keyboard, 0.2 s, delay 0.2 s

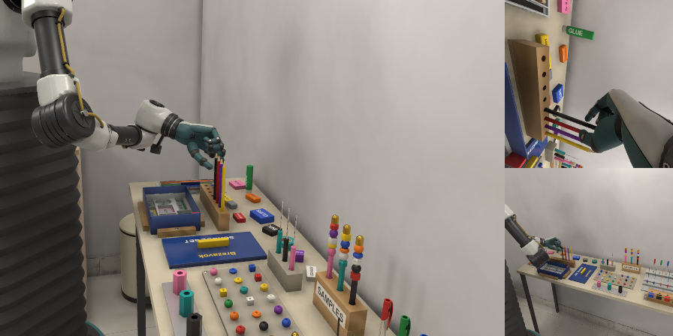R -77 354 1166, 47 46 -75, 85 -1 53, 7, tips 15 31 124, 15 63 125, 6 43 74, -10 41 66, -22 39 59. Base. Camera 494, 2 29 96, 100 -5 0

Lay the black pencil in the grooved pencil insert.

> x7 thumb 0 2 0 index 1 -3 0
